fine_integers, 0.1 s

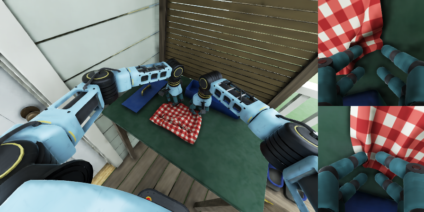R 589 0 837, 11 2 -99, -22 97 0, 10, tips 19 -13 131, 19 14 131, -19 14 131, -19 -14 131. L 605 138 842, 9 -7 -99, 58 82 0, 25, tips 19 22 132, 19 -19 132, -19 -18 131, -19 17 131. Base. Head 23 50. Camera 126 31 1364, 59 25 -77, 39 -92 0
58877,-4,83737,-3413,30079,164,1043,1856,-1252,13086,1857,1411,13091,-1857,1368,13080,-1857,-1363,13091,60485,13797,84182,9139,28898,-595,2540,1908,2215,13245,1857,-1945,13156,-1857,-1759,13111,-1857,1737,13115,0,0,0,3989,8677

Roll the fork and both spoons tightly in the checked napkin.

58897,89,83575,-3405,30062,153,0,1856,448,12186,1857,-1189,11691,-1857,-1232,11680,-1857,1236,11691,60478,13460,85183,9011,28900,-524,3771,1908,2615,13145,1857,-2619,13150,-1857,-2591,13100,-1857,2569,13104,2,-8,3,3974,8689
